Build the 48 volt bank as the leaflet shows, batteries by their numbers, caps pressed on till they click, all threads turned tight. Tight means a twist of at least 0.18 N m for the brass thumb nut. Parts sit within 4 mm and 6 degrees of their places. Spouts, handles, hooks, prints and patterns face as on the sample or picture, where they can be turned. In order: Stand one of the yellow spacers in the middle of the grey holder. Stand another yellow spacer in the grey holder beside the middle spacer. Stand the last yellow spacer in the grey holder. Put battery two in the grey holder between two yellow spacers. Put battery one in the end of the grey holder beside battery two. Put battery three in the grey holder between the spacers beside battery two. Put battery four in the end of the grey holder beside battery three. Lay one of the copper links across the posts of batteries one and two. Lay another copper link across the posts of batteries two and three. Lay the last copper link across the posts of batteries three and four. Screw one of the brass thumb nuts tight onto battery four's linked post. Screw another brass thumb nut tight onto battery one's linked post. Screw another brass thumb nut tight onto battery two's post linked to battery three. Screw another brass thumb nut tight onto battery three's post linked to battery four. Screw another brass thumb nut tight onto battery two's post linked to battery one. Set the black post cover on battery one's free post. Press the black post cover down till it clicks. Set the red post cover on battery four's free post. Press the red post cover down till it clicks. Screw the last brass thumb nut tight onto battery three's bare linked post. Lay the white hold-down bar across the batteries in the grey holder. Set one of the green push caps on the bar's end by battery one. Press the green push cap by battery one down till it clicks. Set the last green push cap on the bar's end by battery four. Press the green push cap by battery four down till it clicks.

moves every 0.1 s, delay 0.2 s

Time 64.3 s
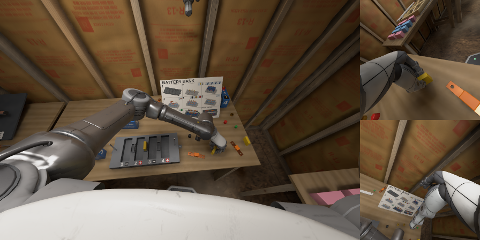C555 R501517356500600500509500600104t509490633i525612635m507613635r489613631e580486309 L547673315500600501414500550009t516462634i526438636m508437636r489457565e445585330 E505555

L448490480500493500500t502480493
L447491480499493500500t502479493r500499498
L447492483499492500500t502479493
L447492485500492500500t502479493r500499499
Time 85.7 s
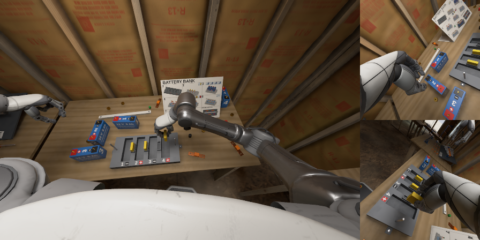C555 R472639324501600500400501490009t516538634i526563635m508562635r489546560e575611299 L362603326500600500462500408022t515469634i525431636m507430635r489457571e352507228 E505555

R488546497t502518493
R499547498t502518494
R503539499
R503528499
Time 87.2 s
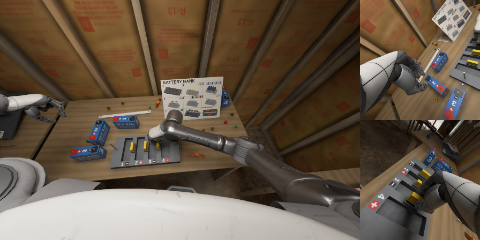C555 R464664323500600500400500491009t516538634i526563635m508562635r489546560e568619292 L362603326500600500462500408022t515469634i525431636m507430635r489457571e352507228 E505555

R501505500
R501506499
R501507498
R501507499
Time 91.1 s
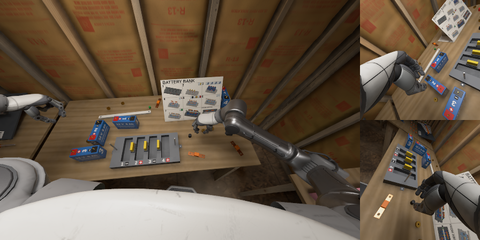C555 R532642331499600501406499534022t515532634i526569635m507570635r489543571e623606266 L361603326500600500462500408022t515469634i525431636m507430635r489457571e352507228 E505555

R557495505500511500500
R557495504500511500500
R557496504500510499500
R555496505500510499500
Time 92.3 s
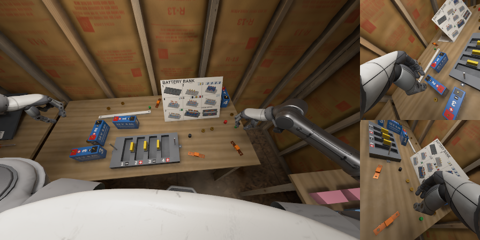C555 R582638336500600500422500563022t515532634i526569635m507570635r489543571e643587244 L361603326500600500462500408022t515469634i525431636m507430635r489457571e351507228 E505555

L499499500500501501500
R500499499 L497500504499504503500
L493502509497509507500e497500520
L490505515495514510500e496500531
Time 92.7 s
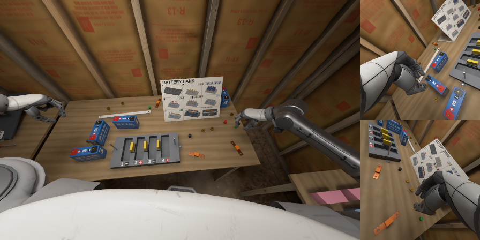C555 R582638336500600500422500563022t515532634i526569635m507570635r489543571e643587244 L360603327498600499460499408022t515469634i525431636m507430635r489457571e351508230 E505555

L490508520493519512500e495504539
L493510525493523512500e494511543
L497514527493526510500e494518546
L501518527493528507500e494527547
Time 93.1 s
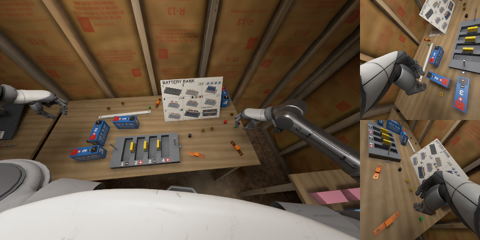C555 R582638336500600500422500563022t515532634i526569635m507570635r489543571e643587244 L356607335481598493439483423022t515469634i525431636m507430635r489457571e349509244 E505555

L505523525493529503500e494536544
L509526521494528499500e495543539
L511531512495527495500e495550529
L511530507498525491500e497551523
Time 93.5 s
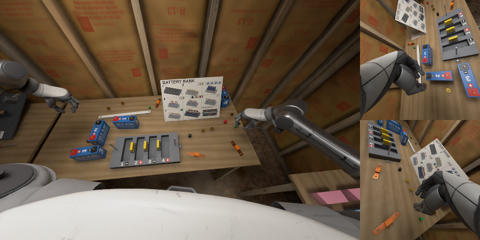C555 R582638336500600500422500562022t515532634i526569635m507570635r489543571e643587244 L357616345474596493415474455022t515469634i525431636m507430635r489457571e347523262 E505555

L509530500499521488500e498551514
L507527495501517487500e498548506
L504523491501513488500e500543502
L502519490502509490500e500535498
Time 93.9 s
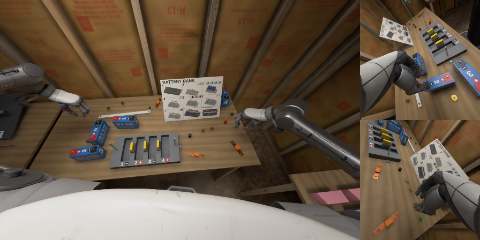C555 R582638336500600500422500562022t515532634i526569635m507570635r489543571e643587243 L361628347486599497403485483022t515469634i525431636m507430635r489457571e346538267 E505555

L502513492501506492500e501525498
L502507495501503495500e501515500
hold
hold
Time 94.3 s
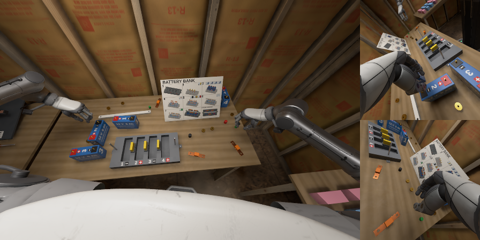C555 R582638336500600500422500562022t515532634i526569635m507570635r489543571e643587244 L363635344500600500400500495022t515469634i525431636m507430635r489457571e346553266 E505555

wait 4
L500499498
hold
L500498499
hold
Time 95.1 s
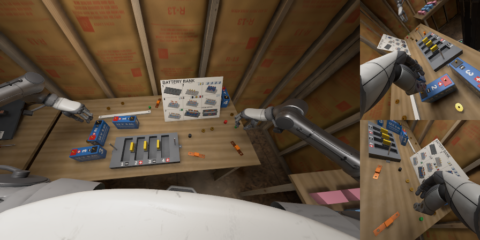C555 R582638336500600500422500563022t515532634i526569635m507570635r489543571e643587244 L362636344500600500400500495022t515469634i525431636m507430635r489457571e346553266 E505555

hold
L501501499i500499500
L501508498500501500500t499504500i500496500m500496500
L501517498t499507500i500492500m500493500
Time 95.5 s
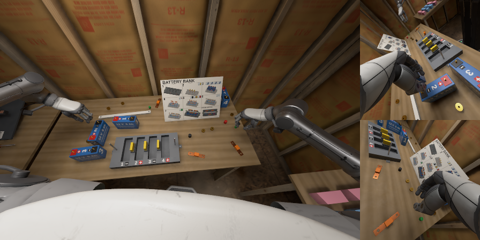C555 R582638336500600500422500563022t515532634i526569635m507570635r489543571e643587244 L362636344500600500400500495022t515469634i525430636m507430635r489457571e346554266 E505555

L501527499t498510500i500490500m500490500
L501532499t498511500i500489500m500489500
L500526499t498511500i500489500m500489500
L500517499t498510500i500490500m500489500
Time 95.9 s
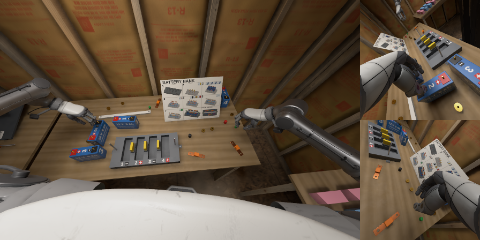C555 R582638336500600500422500563022t515532634i526569635m507570635r489543571e643587244 L362644344501600500400500496039t514477634i525421636m507422635r489457571e346558268 E505555

L501507499m500493500
hold
hold
hold
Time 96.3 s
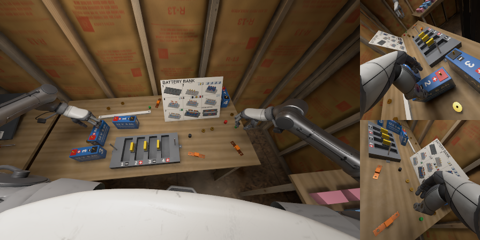C555 R582638336500600500422500562022t515532634i526569635m507570635r489543571e643587243 L362651344500600500400500496062t512488634i526410636m507410635r489457571e348565269 E505555

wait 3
L501506499
L501515499
L501523499
L500525499
L500523499
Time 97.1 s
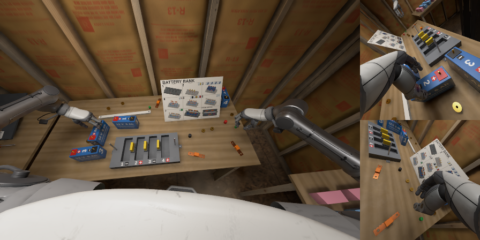C555 R582638336500600500422500562022t515532634i526569635m507570635r489543571e643587244 L362655344500600500400500496063t512488634i526410636m507409635r489457571e349569270 E505555

L501516499t501497500i500501500m500502500
L501509499t501493500i500504500m500505500
Lt501494500
Lt501496500i500504500m500505500
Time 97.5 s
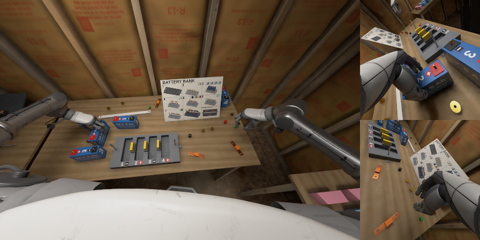C555 R582638336500600500422500562022t515532634i526569635m507570635r489543571e643587243 L362663344501600500400501496062t512488634i526410636m507410635r489457571e351574271 E505555

Lt501496500i500505500m500505500
Li500505500m500505500
Lt500501500i500506500m500505500
Lt501491499i500505499m500504499
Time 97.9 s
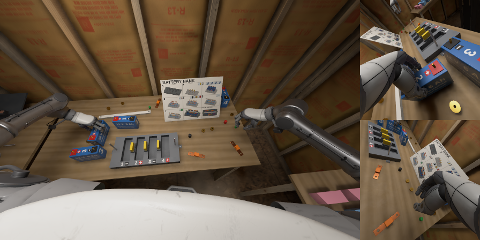C555 R582638336500600500422500563022t515532634i526569635m507570635r489543571e643587244 L362664344500600500400500496050t513482634i526415636m507416635r489457571e351574271 E505555

Lt503468492i499515497m500514496r500499498
Lt506449480i497525493m499523491r500500497
Lt507444474i497529491m499527489r500500497
Lt507444474i497531491m499529489r500500497
Lt507445474r500500497
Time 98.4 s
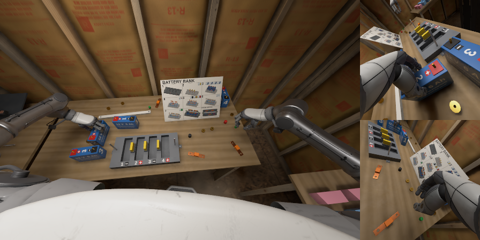C555 R582638336500600500422500563022t515532634i526569635m507570635r489543571e643587243 L362665344500600500400500496045t514479634i526418636m507418635r489456569e351574271 E505555

Lt507445473i497531490r500500497
L501499498t507445473m498530488r500499497
Lt507445473r500499497
L501498498t507445473r500499497
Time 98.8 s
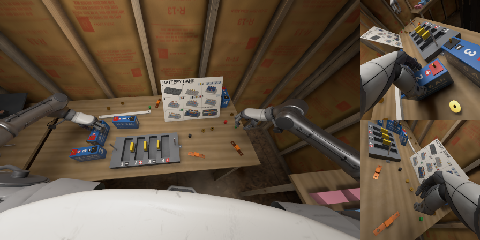C555 R582638336500600500422500562022t515532634i526569635m507570635r489543571e643587243 L362664344500600500400500496044t514478634i527419636m508418635r489456566e351574271 E505555

L500491499t507445473r500499497
L500482499t507445473e496486500
L500465500t508445473r500499499
L501449499t508445473r500499499
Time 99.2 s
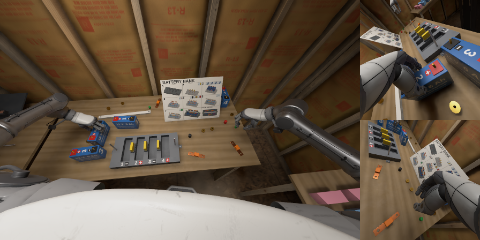C555 R582638336500600500422500562022t515532634i526569635m507570635r489543571e643587243 L362663344500600500400500496044t514478634i527419636m507418635r489455561e351572270 E505555

L502441498t508445473
L504439499t508445473
L512445501t508445473
L523453505t508445473
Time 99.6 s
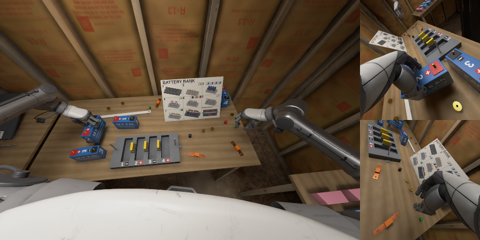C555 R582638335500600500422500562022t515532634i526569635m507570635r489543571e643587243 L363644344500600500400500496044t514478634i527419636m507418635r489454560e347558267 E505555

L538469509500499500500t508445473e500487505
L549483512t508445473e503497512
L556494511500499499500t508445473e505508515
L557497508500499499500t508445473e505511513
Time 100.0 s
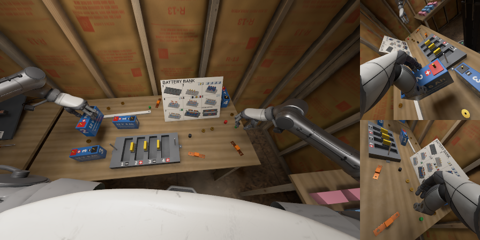C555 R582637336500600500422500562022t515532634i526569635m507570635r489543571e643586244 L374628347499600500400499495044t514478634i527419636m507418635r489454560e346550268 E505555

L558502500t508445473e504512510
L557502493501499500500t508445473e504508510
L555501484t508445473
L552501475501499499500t508445473
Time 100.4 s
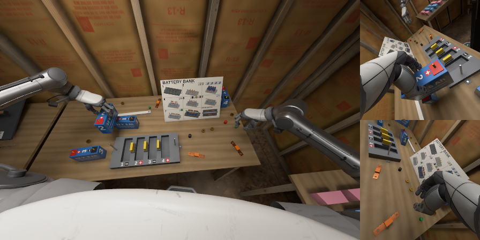C555 R582638335500600500422500562022t515532634i526569635m507570635r489543571e643586243 L397629349499600499400499494044t514478634i527419636m507418635r489454560e348554272 E505555

L547502467500499499500t508445473
L542502461500499499500t508445473
L538504457500498499500t508445473
L535509455t508445473
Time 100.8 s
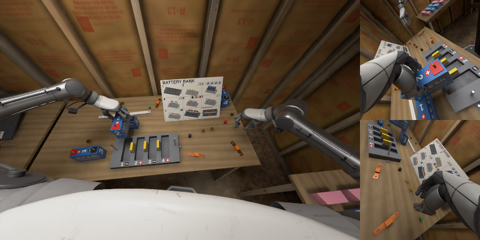C555 R582638335500600500422500562022t515532634i526569635m507570635r489543571e643587243 L417631339499600500400499492044t514478634i527419636m507418635r489454560e347555270 E505555

L530520460t508445473
L524531468t508445473
L514535481t508445473
L505531492t508445473
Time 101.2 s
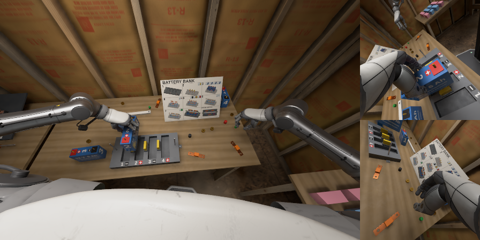C555 R582638336500600500422500563022t515532634i526569635m507570635r489543571e643587244 L429636325499600500400499491044t514478634i527419636m507418635r489454560e346557267 E505555

L501522498t508445473
L500513499t508445473
L500504499t508445473
Lt508445473
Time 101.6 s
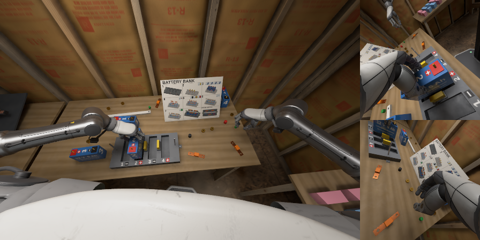C555 R582638336500600500422500563022t515532634i526569635m507570635r489543571e643587243 L433650320500600499400500491044t514478634i527419636m507418635r489454560e348569265 E505555

Lt508445473
Lt508445473
Lt508445473
Lt509445473
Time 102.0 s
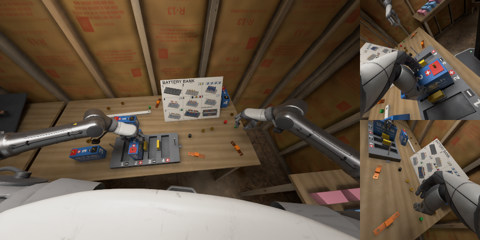C555 R582638336500600500422500563022t515532634i526569635m507570635r489543571e643587243 L433652320500600500400500491044t514478634i527419636m507418635r489454560e348570265 E505555

Lt509445473
Lt509445473
Lt509445473
Lt509445473
L500498499t509445473
L500499499501498500500t509445473
L500501499t509445473
L500505499t509445473
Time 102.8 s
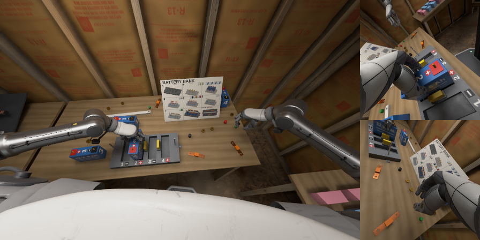C555 R582638336500600500422500562022t515532634i526569635m507570635r489543571e643587243 L433652320500600500400500491044t514478634i527419636m507418635r489454560e348570265 E505555

L500509499500499500500t509445473
L500512499t509445473i495532490
L500513499t509445473
L500514499t509445473
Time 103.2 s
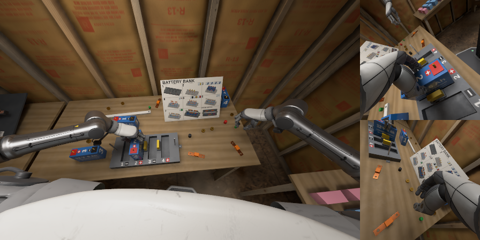C555 R582638336500600500422500563022t515532634i526569635m507570635r489543571e643587243 L433656320500600500401500488044t514478634i527419636m507418635r489454560e349574264 E505555

L501513499t509445473
L501508499t509445473
Lt509445473
Lt509444473i498531490m499529488
